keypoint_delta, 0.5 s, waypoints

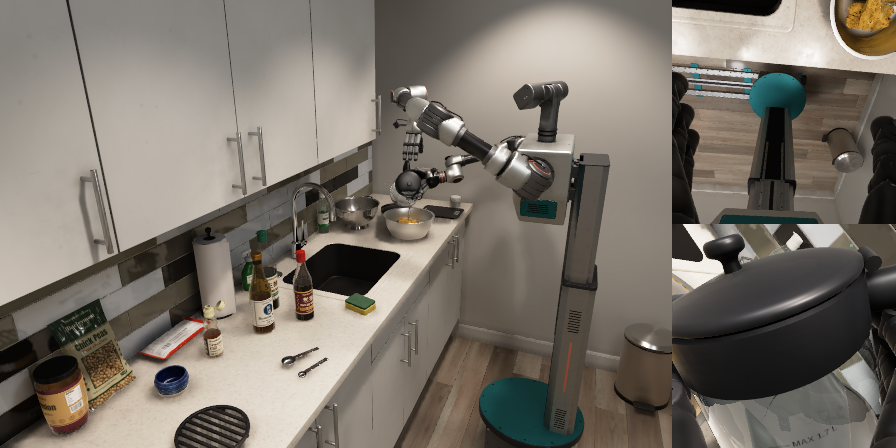R 346 648 2350, -98 17 -7, -17 -73 66, 126, tips 0 -77 144, 23 61 147, 0 68 147, -23 76 145. L 317 418 1997, 0 100 0, 44 0 90, 126, tips 0 76 145, 23 -74 147, 0 -74 147, -23 -74 147. Base. Camera 1785, -1 34 94, 100 4 0

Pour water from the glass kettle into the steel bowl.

R502495491496503529502500483t500541508i500482502m500482503r500485505 L502499497500500501500500501
